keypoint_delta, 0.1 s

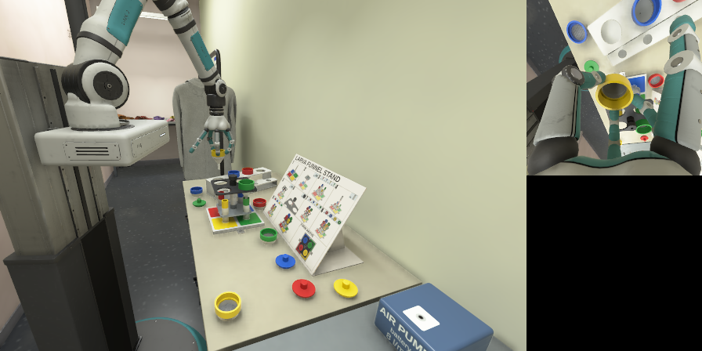R -189 238 1023, 0 100 0, 70 0 -71, 56, tips 0 -35 147, 102 -33 138, 21 29 146, -21 30 147, -107 -35 135. Base. Camera 473, 1 32 95, 100 -2 0

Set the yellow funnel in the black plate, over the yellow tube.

R514491450512500489490500509t500503499i500500500m498498499r502498499l500500500 B500500500
